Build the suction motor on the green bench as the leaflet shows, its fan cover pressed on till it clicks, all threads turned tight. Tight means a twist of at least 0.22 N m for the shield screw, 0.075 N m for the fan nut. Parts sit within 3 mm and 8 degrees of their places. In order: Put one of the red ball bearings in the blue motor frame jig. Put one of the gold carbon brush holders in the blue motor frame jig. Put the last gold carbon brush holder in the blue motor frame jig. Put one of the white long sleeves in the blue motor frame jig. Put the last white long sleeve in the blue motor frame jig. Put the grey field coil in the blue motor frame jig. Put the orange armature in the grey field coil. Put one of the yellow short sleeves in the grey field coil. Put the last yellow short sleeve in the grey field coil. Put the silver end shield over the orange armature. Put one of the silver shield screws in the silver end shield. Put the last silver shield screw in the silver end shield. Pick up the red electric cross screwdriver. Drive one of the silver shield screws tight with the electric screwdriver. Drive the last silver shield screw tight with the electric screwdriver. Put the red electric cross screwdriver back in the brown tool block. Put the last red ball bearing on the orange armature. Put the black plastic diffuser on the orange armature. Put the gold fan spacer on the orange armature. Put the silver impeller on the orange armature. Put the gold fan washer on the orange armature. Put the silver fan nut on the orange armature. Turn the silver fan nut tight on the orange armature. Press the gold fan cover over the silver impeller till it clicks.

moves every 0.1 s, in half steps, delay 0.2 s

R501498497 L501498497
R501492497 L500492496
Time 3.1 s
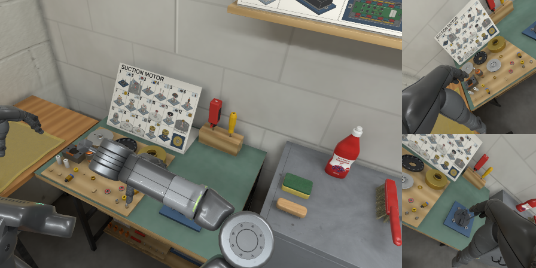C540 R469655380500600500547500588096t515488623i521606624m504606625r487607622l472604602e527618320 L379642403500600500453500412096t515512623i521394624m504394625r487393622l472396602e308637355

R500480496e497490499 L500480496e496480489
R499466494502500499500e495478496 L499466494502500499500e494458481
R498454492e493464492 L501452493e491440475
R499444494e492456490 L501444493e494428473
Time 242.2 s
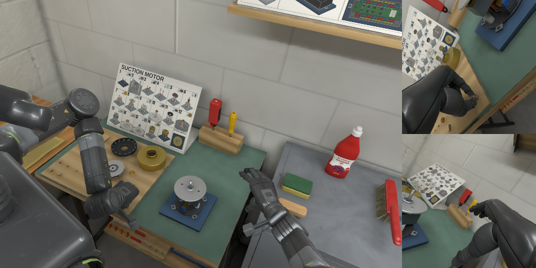C540 R546681399476576560484436575096t515488623i521606624m504606625r487607622l472604602e553618289 L446711403475594525448509415000t515464624i516445626m506456568r490459560l479460554e413630430

L500486500t501495499i501506498
L499478498r500499500
L499472498m500500501r500500501l500500501
L502462499500502500500t500498499i500503499
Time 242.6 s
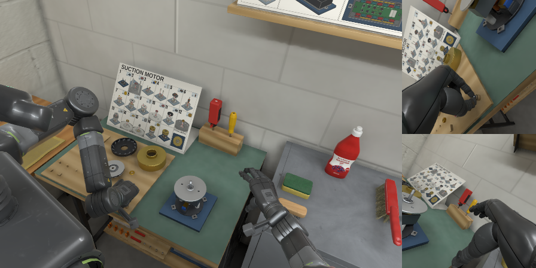C540 R546681399476576560484436575096t515488623i521606624m504606625r487607622l472604602e553618289 L446710403475594525448509415000t515462624i517448625m506456567r490459559l478459554e412629430

L511446499500504500500
L532438500500510500500i501504499e509450500
L558444502500518500500t500497499e519446494
L581450501500526500500t500500501i500499501m500500507r500501506l501502505e525444491
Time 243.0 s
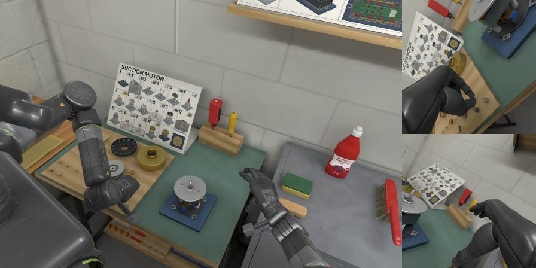C540 R546681399476576560484436575096t515488623i521606624m504606625r487607622l472604602e553618289 L448701403476594526446509416000t515462623i517450625m506456568r490459560l478459554e411625431

L594450501500530500500t500498501i500499501
L599448502500532500500t500497501m500500505
L600448504500532500500t500495500i500501500
L598448503499530498500t500496499i500505499e521460484
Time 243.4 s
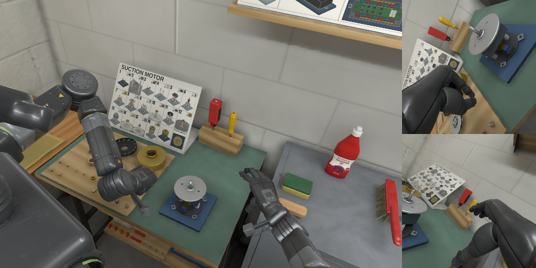C540 R547681399476576560484436575096t515488623i521606624m504606625r487607622l472604602e553618289 L465691403480593530432509427000t515462625i517448626m506456574r490460566l479461559e416614429

L572460502499524498500t501493497i501508497m500500497r500500497l500499498
L535478501t501495498i501506498l501500497
Lm500500497r500500497
Lm500500497r500500497l500499498
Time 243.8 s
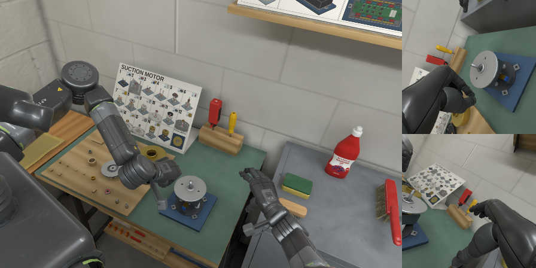C540 R547681399476576560484436575096t515488623i521606624m504606625r487607622l472604602e553618289 L483682404486593533420508441000t515460624i517449625m506456573r490460565l479461558e420606426

Lt500495499m500500497r500499498
L497498499500500500500t500496499i500504499m500500498
Lt500502499i499497500m500500501r500500501l500500501
Lt500508499i499490500m500500505r500501503l500500502
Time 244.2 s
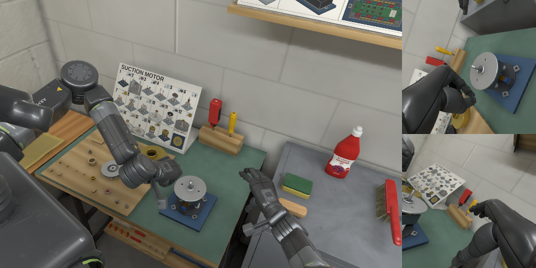C540 R546681399476576560484436575096t515488623i521606624m504606625r487607622l472604602e553618289 L483682404486594533420509441000t515460625i517449626m506456569r490459561l478460556e419606427

Lt500510500i498487500m500500505r500502503
Li499490500r500500502l500500502
Lr500500502
hold
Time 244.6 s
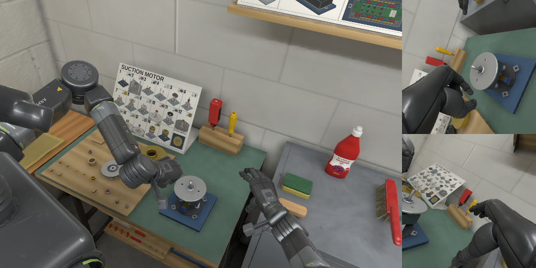C540 R547681399476576560484436575096t515488623i521606624m504606625r487607622l472604602e553618289 L483682404486594533420509441005t515468624i515439625m506456573r490460564l478460557e420606426

hold
Ll501501501
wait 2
L488502500500496500500
L474508498500492500500
L451518498500486500500
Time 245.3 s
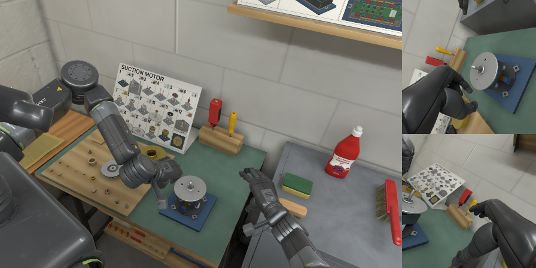C540 R546681399476576560484436575096t515488623i521606624m504606625r487607622l472604602e553618289 L483682404486594533420509441009t515470624i515437625m506456574r490460566l479461559e420606426

L430526497500480500500
L412534498500474500500
L403538499502472499500e480534513
L398540497502470499500e482536510
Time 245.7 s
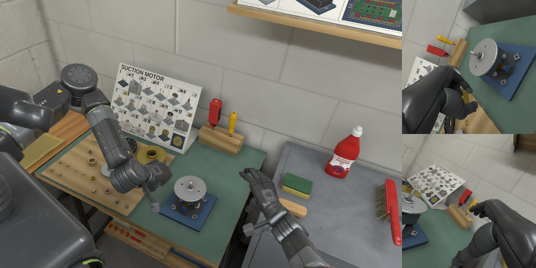C540 R547681399476576560484436575096t515488623i521606624m504606625r487607622l472604602e553618289 L472687404483594531427509432009t515470624i515437625m506456574r490460566l479461559e418609428

L402540497500470500500
L416538496500474500500
L433534498501480502500
L461530499
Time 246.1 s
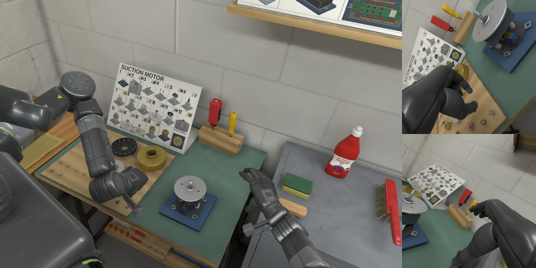C540 R546681399476576560484436575096t515488623i521606624m504606625r487607622l472604602e553618289 L453695403478594527442509419009t515470624i515437625m506456574r490460566l479461559e413616430

L484526500500496500500
L496516500
hold
hold
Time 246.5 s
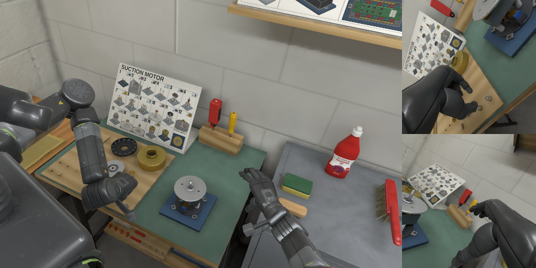C540 R546681399476576560484436575096t515488623i521606624m504606625r487607622l472604602e553618289 L446701403476594525448509415009t515470624i515437625m506456574r490460566l479461559e410623431

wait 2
L499508498
L499520498e509512495
L499534498e512518493
L499540498
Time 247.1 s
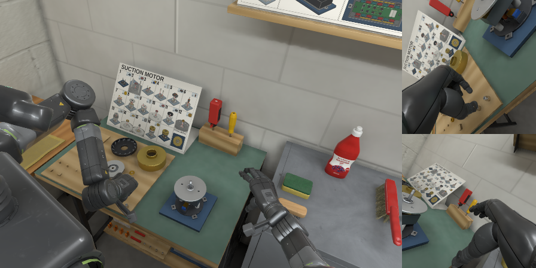C540 R546681399476576560484436575096t515488623i521606624m504606625r487607622l472604602e553618289 L446702403476594525448509415009t515470624i515437625m506456574r490460566l479461559e411624431

L499538498500500500500
L497528499
hold
L498504501
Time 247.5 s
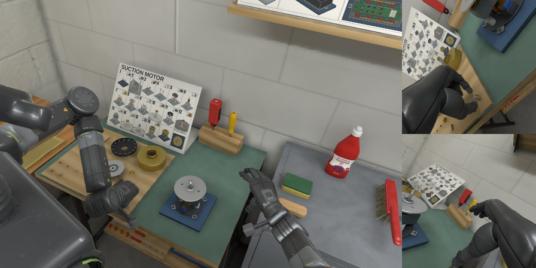C540 R547681399476576560484436575096t515488623i521606624m504606625r487607622l472604602e553618289 L446710403475594525448509415009t515470624i515437625m506456574r490460566l479461559e413629430

hold
hold
L497498499
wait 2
Lt500495500i500505500
hold
Lt500495500i500505500
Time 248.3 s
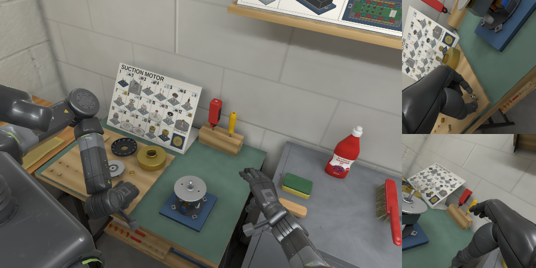C540 R546681399476576560484436575096t515488623i521606624m504606625r487607622l472604602e553618289 L447711403475594525448509415009t515470624i515437625m506456574r490460566l479461559e413630430

Lt500495500i501505500
Lt500495500i501505500
Lt500495500i501506500
Lt500497499i500504499
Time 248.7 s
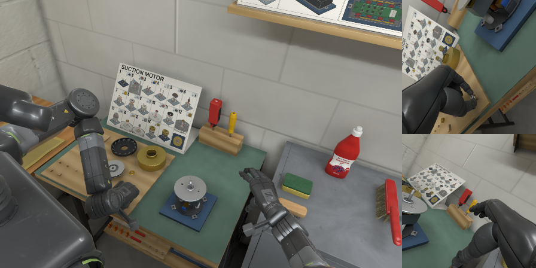C540 R546681399476576560484436575096t515488623i521606624m504606625r487607622l472604602e553618289 L446711403475594525448509415001t515465625i516442626m506456574r490460566l479461559e413630430

Lt501495498i501507497m500500497r500500498l500500498
Lr500500497
Lt501494498m500500497l500500497
Li501505498m500500497r500500497
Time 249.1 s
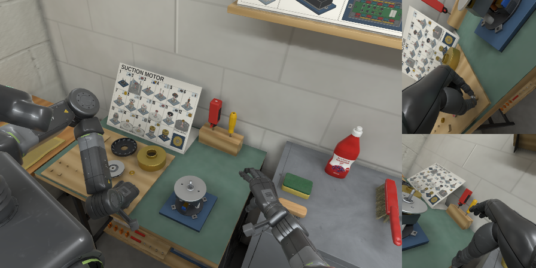C540 R546681399476576560484436575096t515488623i521606624m504606625r487607622l472604602e553618289 L447711403475594525448509415000t515464625i516444626m506456573r490460566l479461559e413630430

Lm500500497r500500497l501499498
hold
Lm500500497r500499498l500499498
hold
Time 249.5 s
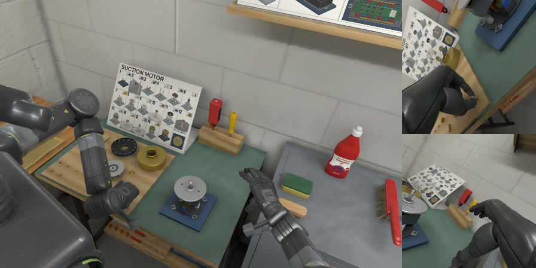C540 R546681399476576560484436575096t515488623i521606624m504606625r487607622l472604602e553618289 L446711403475594525448509415000t515464624i516444625m506456569r490460562l479461556e413630430

hold
L497500499r499499499l500500499
hold
hold
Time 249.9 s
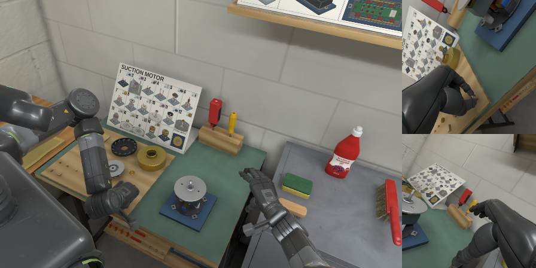C540 R546681399476576560484436575096t515488623i521606624m504606625r487607622l472604602e553618289 L446711403475594525448509415000t515463624i516444625m506456566r490460560l479460554e413630430

hold
L500496500
L500492500
L500486500
L498482501
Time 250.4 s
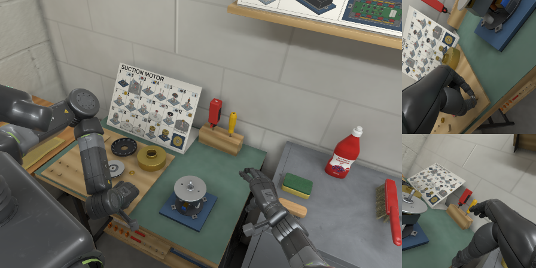C540 R546681399476576560484436575096t515488623i521606624m504606625r487607622l472604602e553618289 L447711403475594525448509415000t515463624i516444625m506456566r490459559l478460554e413630430

L498476501
L497468499
L506454499500502500500e502464504
L518442499500506500500t499501501i499498501m500500508r500501507l501501506e505452502
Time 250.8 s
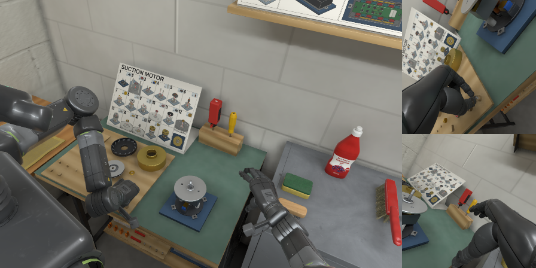C540 R546681399476576560484436575096t515488623i521606624m504606625r487607622l472604602e553618289 L447708403475594525448509415000t515460624i517447624m506456566r490459559l478460554e412628430

L546440500500514500500t500498501i500501501
L572446502500522500500
L591452503500528500500t500497500
L597450501500532500500t501494498i501505498m500500499r500500499l500500499e525452486
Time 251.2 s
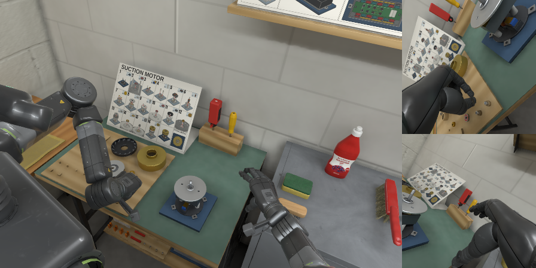C540 R546681399476576560484436575096t515488623i521606624m504606625r487607622l472604602e553618289 L451698403477594526444509418000t515461624i516446625m506457572r490460564l479461558e413620430

L585456501500528500500t501493498i501506498m500500497r500500497l500500497e519456489
L546474500t500495498i500505498e511472494
L512490500i500504499m500500497r500500497l501500497
Lm500500497r500499498l500499498
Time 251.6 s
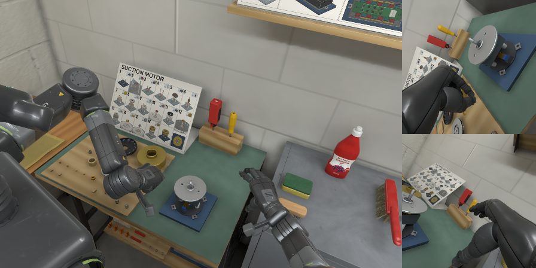C540 R547681399476576560484436575096t515488623i521606624m504606625r487607622l472604602e553618289 L470689403481593531429509430000t515459624i517447625m506456573r490460565l479461558e418611428

Lr500499498
hold
hold
Lt500500499i500500499m500500501r500500501l501501501
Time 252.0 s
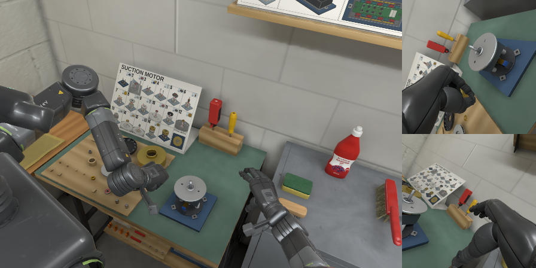C540 R546681399476576560484436575096t515488623i521606624m504606625r487607622l472604602e553618289 L472688404482593531427509432000t515459624i516447626m506456569r490459562l478460555e418610428

Lt500507500i499493500m500500504r500500502l500500502
L497498499t500511500i499489500m500500505r500501505l500500502
Lm500501504r500501503l500500502
Lm500500502r500500502
Lr500500501l500500501
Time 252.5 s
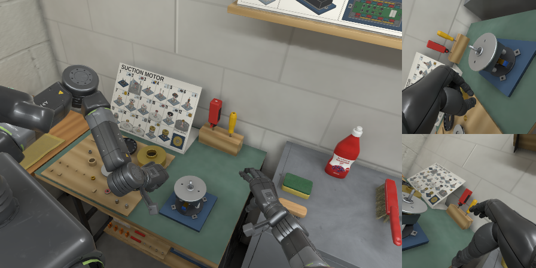C540 R547681399476576560484436575096t515488623i521606624m504606625r487607622l472604602e553619289 L472688404482593531428509432000t515464624i516442625m507456572r490460563l478460557e418610428

Ll500500501
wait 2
L488502500500498500500
L477506499500494500500l501501501
L454514500500488500500
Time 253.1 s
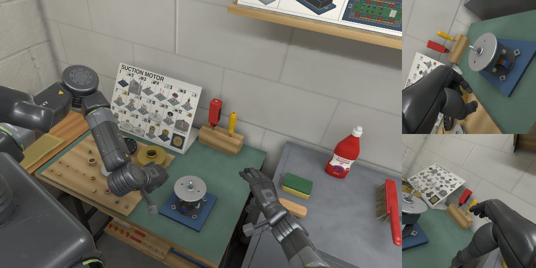C540 R546681399476576560484436575096t515488623i521606624m504606625r487607622l472604602e553619289 L472688403482593531428509432009t515470624i516437625m507456574r490460566l478460559e418610428

L436522499500482500500
L417530498500476500500
L409534497500472500500e479536512
L417534498500476500500e482532508
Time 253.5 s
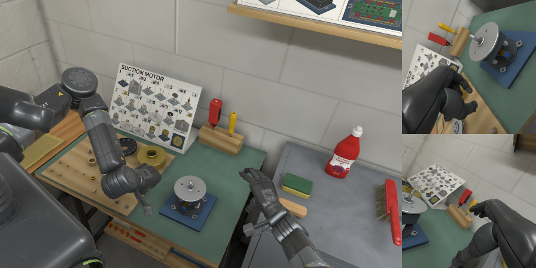C540 R547681399476576560484436575096t515488623i521606624m504606625r487607622l472604602e553619289 L464691403480593529433509427009t515470624i516437625m507456574r490460566l479461560e416613429

L433532498500480500500
L458530498
L481526499
L496514500
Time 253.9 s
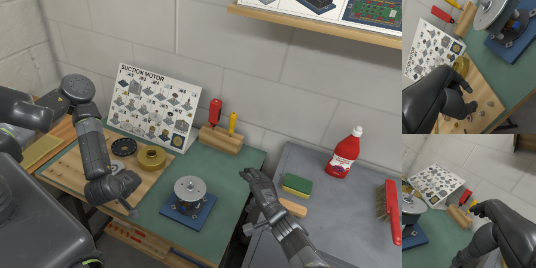C540 R546681399476576560484436575096t515488623i521606624m504606625r487607622l472604602e553618289 L448698403476594526446509416009t515470624i516437625m507456574r490460566l479461560e412620431

hold
hold
hold
hold
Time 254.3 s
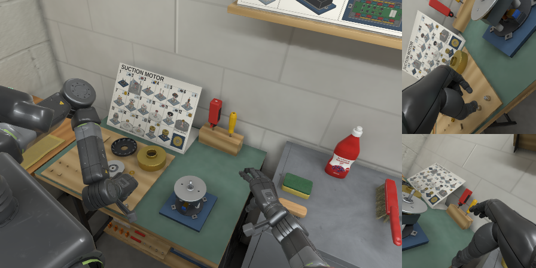C540 R547681399476576560484436575096t515488623i521606624m504606625r487607622l472604602e553619289 L446701403475594525447509415009t515470624i516437625m507456574r490460566l479461560e411623431

L499510498
L500520500
L499534498
L499540498
L499538498e511522494
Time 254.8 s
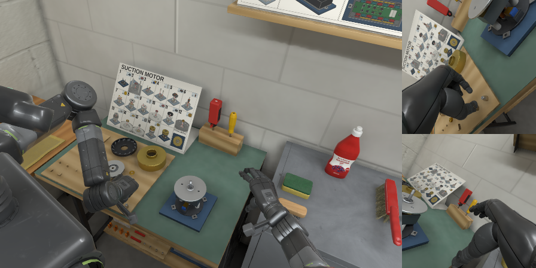C540 R546681399476576560484436575096t515488623i521606624m504606625r487607622l472604602e553619289 L446704403475594525447509415009t515470624i516437625m507456574r490460566l479461560e412624431

L497528499
L498514501
hold
hold
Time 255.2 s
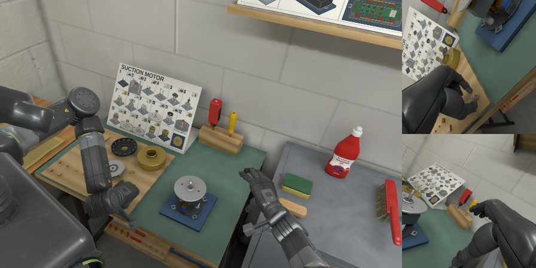C540 R546681399476576560484436575096t515488623i521606624m504606625r487607622l472604602e553619289 L447711403475594525447509415009t515470624i516437625m507456574r490460566l479461560e413629430

L497498499
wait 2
Lt500496500i500505500
hold
Lt500496500i500505500
Lt500496500i501506500
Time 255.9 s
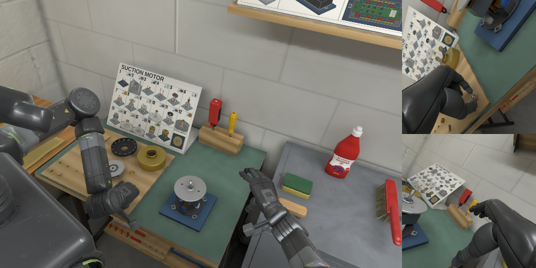C540 R547681399476576560484436575096t515488623i521606624m504606625r487607622l472604602e553619289 L447711403475594525447509415006t515468624i515439626m507456574r490460566l479461560e413630430

Li501505500
Lt500496500i501506500
Lt500499500i500504499
Lt501495498i501507497m500500497r500499498l500500498
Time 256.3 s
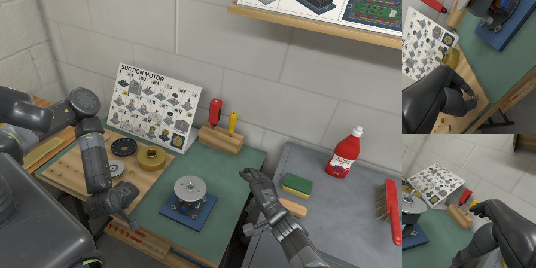C540 R546681399476576560484436575096t515488623i521606624m504606625r487607622l472604602e553619289 L447711403475594525447509415000t515465624i516444626m507456574r490460566l479461560e413630430

Li501507497r500500497
Lt501494498i501504498m500500497l501500497
Li501503498m500500497r500500497
Li501503498m500500497r500500497l501499498
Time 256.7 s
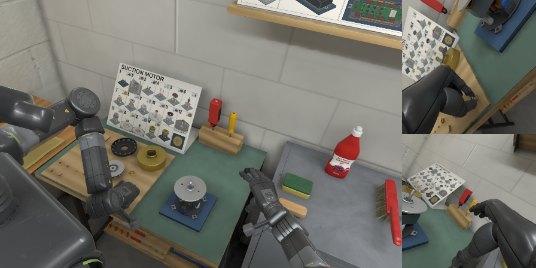C540 R547681399476576560484436575096t515488623i521606624m504606625r487607622l472604602e553619289 L447711403475594525447509416000t515466624i516447626m507456572r490460564l479461558e413629430

Li500503498m500500497l500499498
hold
L497498499i500503498m500500498r500499498l500499498
L498494501
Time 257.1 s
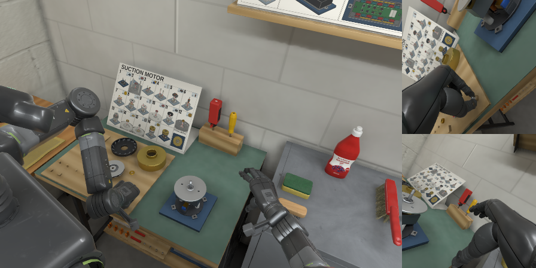C540 R546681399476576560484436575096t515488623i521606624m504606625r487607622l472604602e553619289 L447711403475594525447509416000t515466624i516447626m507456568r490460561l479460555e413629430

L498490501
L497484499t501495499i500501499r500499499
L497478499i500499499r500499500l500500501
L497472499t500494500i501504499m500500501
